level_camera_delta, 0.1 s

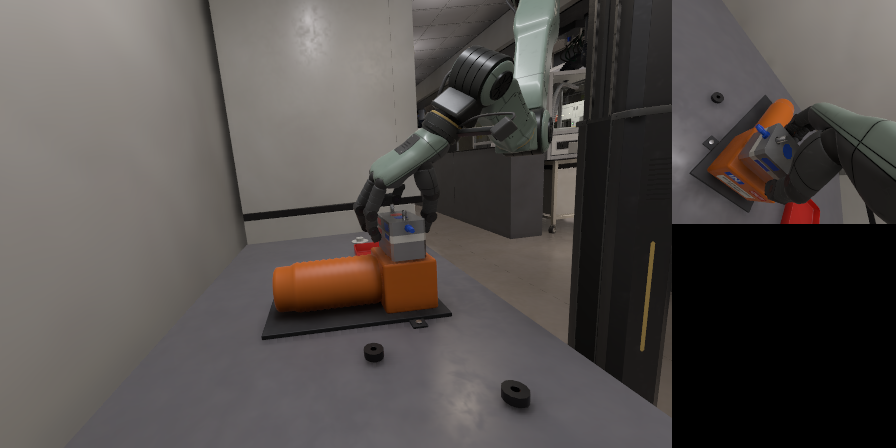R 101 117 524, -2 95 30, -100 0 -7, 69, tips 19 12 148, 31 100 150, 8 100 150, -13 48 80. Camera 260, -2 19 98, 100 10 0

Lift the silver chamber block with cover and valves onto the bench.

R500514500500500500501t500500500m500500500r500500500
